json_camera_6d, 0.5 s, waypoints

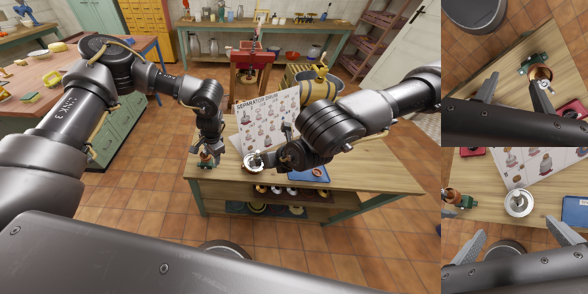R 171 48 534, -12 17 98, 97 -18 15, 110. L -34 44 627, 0 63 78, -59 -63 51, 56. Base. Camera 646, 0 -63 -77
{"right": {"position": [0.171, 0.048, 0.534], "rotation": [-0.202, -0.969, 0.145, 0.972, -0.181, 0.147], "gripper": 0.110}, "left": {"position": [-0.034, 0.044, 0.627], "rotation": [-0.809, 0.455, -0.372, -0.587, -0.629, 0.510], "gripper": 0.056}, "base": [0.000, 0.000, 0.000]}

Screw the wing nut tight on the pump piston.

{"right": {"position": [0.170, 0.048, 0.534], "rotation": [-0.202, -0.969, 0.145, 0.972, -0.181, 0.146], "gripper": 0.110}, "left": {"position": [-0.078, 0.032, 0.645], "rotation": [-0.559, 0.642, -0.525, -0.829, -0.433, 0.353], "gripper": 0.056}, "base": [0.000, 0.000, 0.000]}
